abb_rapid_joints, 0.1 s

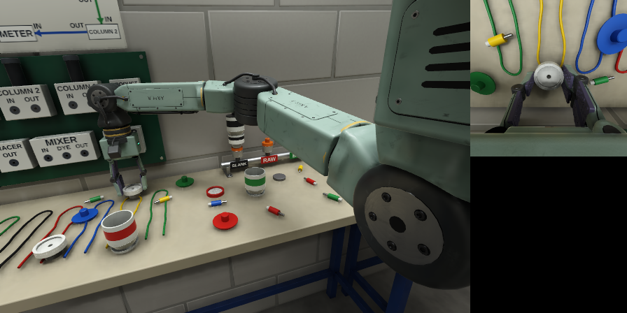R joints -3 103 -92 68 -78 93 -108, 727 380 39, 0 0 -100, 2 100 0, 50. Torso joints 614. Base. Camera 109 229 316, 91 -24 -35, -28 -96 -7
MoveAbsJ [-2.7,102.7,-92.3,68.1,-77.5,92.7,-108.0], vmax, fine, tool0;
g_MoveTo 49.7;
Set_torso [614.1];
Set_base [0.0,0.0,0.0];

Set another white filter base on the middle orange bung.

MoveAbsJ [1.5,104.5,-90.6,72.7,-76.1,93.8,-107.2], vmax, fine, tool0;
g_MoveTo 45.1;
Set_base [0.0,0.2,0.0];
